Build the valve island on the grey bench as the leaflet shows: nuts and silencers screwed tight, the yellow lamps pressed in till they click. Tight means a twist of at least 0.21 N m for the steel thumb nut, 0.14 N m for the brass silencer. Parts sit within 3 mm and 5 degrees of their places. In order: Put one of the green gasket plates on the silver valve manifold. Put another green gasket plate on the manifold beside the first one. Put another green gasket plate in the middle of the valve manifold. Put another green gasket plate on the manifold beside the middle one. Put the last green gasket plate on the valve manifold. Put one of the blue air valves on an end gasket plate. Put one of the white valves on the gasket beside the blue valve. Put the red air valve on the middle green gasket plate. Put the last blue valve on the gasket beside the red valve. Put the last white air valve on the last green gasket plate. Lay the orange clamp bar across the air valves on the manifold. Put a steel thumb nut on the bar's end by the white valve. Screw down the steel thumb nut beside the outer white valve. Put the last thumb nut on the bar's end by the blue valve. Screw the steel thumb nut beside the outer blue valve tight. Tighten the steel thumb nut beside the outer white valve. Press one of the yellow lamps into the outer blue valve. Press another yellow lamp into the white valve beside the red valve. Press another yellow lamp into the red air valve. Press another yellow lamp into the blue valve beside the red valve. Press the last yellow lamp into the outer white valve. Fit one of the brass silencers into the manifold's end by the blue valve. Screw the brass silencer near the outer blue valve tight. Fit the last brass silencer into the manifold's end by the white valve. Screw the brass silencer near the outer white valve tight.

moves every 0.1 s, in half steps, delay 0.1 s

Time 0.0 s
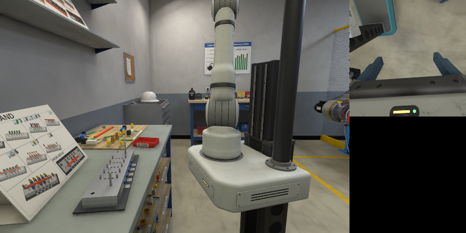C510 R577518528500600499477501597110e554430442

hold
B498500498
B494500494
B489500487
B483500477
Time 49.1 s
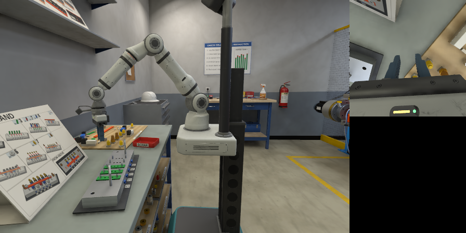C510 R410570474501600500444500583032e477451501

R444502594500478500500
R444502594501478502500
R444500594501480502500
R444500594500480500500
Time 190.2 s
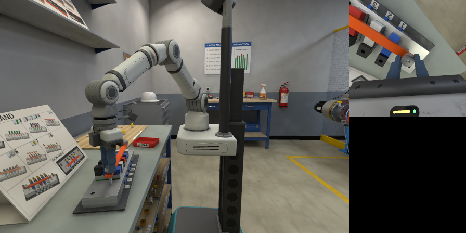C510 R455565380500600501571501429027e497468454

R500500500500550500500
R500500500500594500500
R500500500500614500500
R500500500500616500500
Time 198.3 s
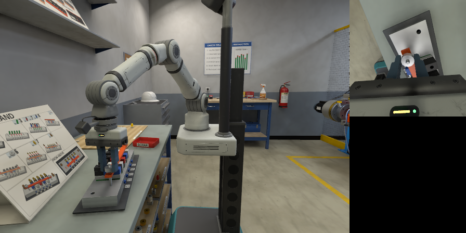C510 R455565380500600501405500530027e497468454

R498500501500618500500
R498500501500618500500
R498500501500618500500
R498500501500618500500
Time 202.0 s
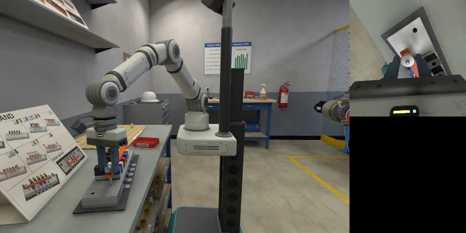C510 R455565380500600501403499526035e497468454

R500500500500382500500
R500500500500382500500
R500498500500382500500
R501498502500382500500
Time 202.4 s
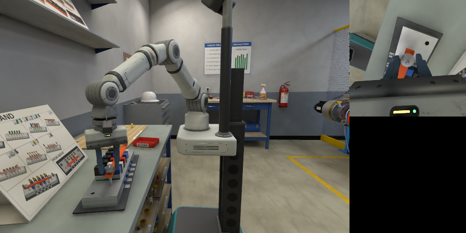C510 R455565380500600501418500443035e497468454

R501500502500382500500
R500500500500382500500
R500500500500382500500
R500500500500382500500
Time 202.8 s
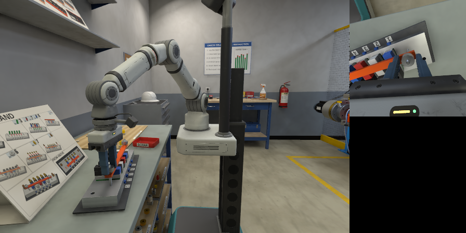C510 R455565380500600501492501400035e497468454

R500500500500382500500
R500500500500408500479
R500498500500456500500
R500498500
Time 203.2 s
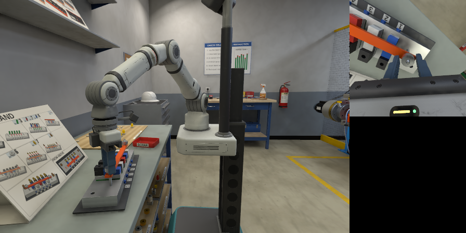C510 R455565380500600501567501425035e497468454

hold
R500500500500500500500
hold
hold
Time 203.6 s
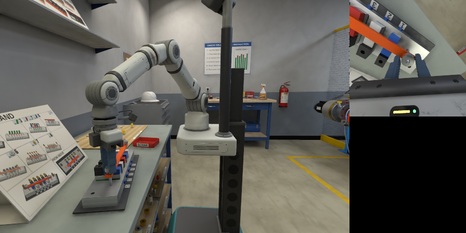C510 R455565380500600501570501429028e497468454

hold
R498500501500526500500
R498500501500572500500
R500500500500606500500
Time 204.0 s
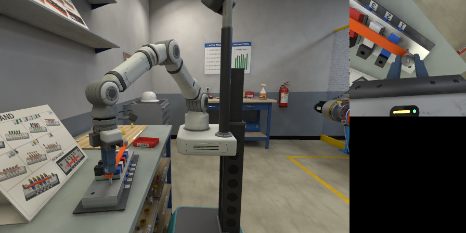C510 R455565380500600501565501424027e497468454

R500500500500618500500
R500500500500618500500
R500500500500618500500
R500500500500618500500
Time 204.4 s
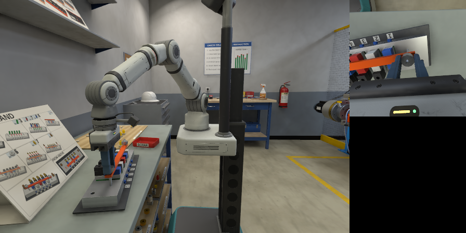C510 R455565380500600501488501401027e497468454

R500500500500618500500
R500500500500618500500
R500500500500618500500
R500500500500618500500
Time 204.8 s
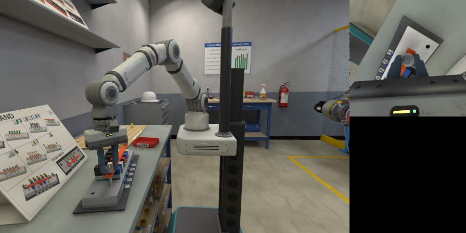C510 R455565380500600501422501437027e497468454

R500500500501618502500
R500500500501618502500
R500500500500618500500
R500500500500618500500
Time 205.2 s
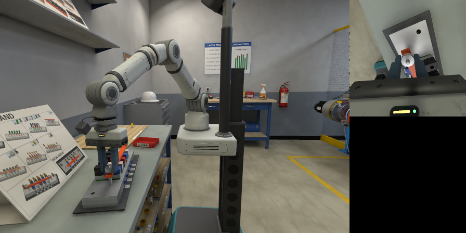C510 R455565380500600501405499531027e497468454

R498500501500618500500
R498500501500618500500
R498500501500618500500
R498500501500618500500
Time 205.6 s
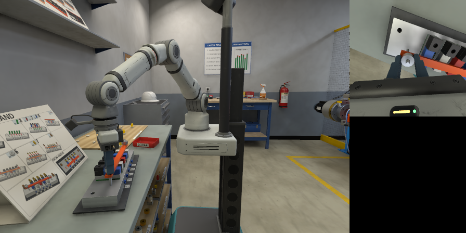C510 R455565380500600501463499593027e497468454

R498500501500618500500
R498500501500618500500
R498500501500618500500
R498500501500618500500
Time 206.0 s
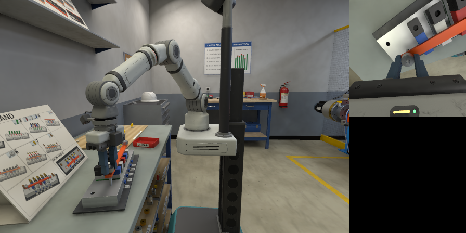C510 R455566380500600501538499592027e497468454

R498500501500618500500
R498500501500618500500
R498500501500618500500
R498500501500592500500
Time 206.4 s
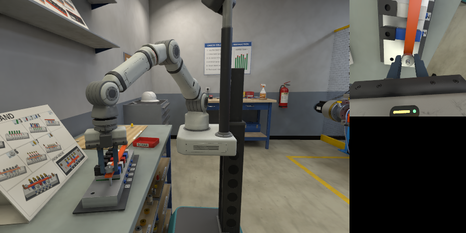C510 R455566380500600500595500530027e497468454

R498500501500546500500
hold
hold
R498500501500498500514
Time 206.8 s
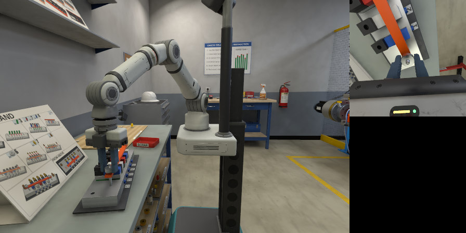C510 R455566380500600500597500477027e497468454

R498500501500498500509
hold
hold
R503500500500492500500
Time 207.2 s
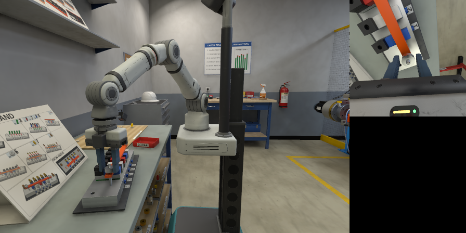C510 R455566380500600500597500477037e497468454

R503500500500452500500
R500500500500408500500
R500500500500386500500
R500500500500382500500
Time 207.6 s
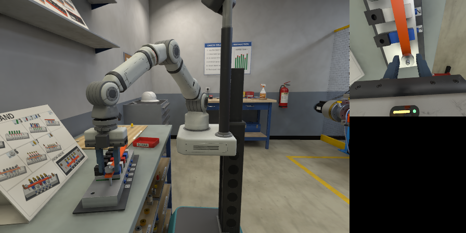C510 R455566380500600500599500512036e497468454

R500498500500382500500
R500498500500382500500
R500500500500382500500
R500500500500382500500
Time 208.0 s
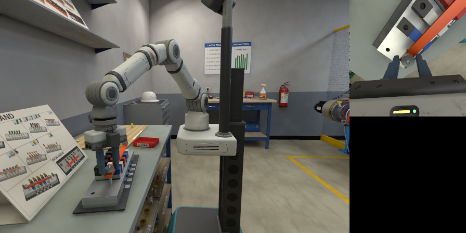C510 R455566380500600500563500578036e497468454

R500500500500382500500
R500500500500382500500
R500500500500382500500
R500500500500382500500
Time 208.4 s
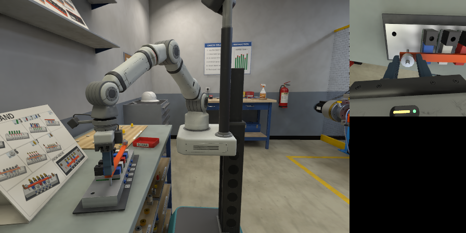C510 R455566380500600501469499595036e497468454

R500498500500382500500
R500498500500382500500
R500500500500382500500
R500500500500382500500
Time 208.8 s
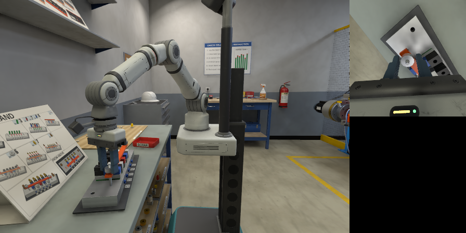C510 R455566380500600501407500537036e497468454

R500500500500382500500
R501498502500382500500
R501500502500382500500
R500500500498382501500
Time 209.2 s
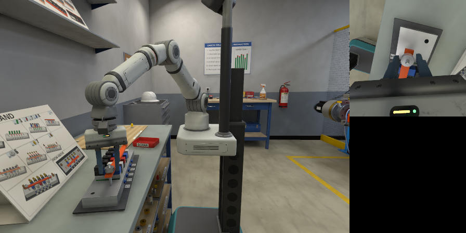C510 R455566380500600501412501452036e497469454

R500500500498382501500
R500498500500382500500
R500500500500384500500
R500500500500384500500
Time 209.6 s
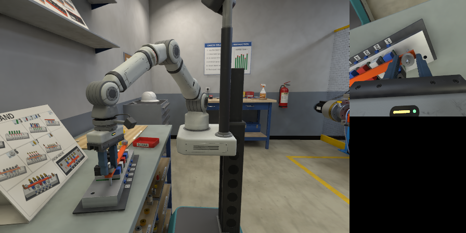C510 R455565380500600501482501402036e497468454

R500500500500382500500
R500498500500390500479
R500500500500430500500
hold
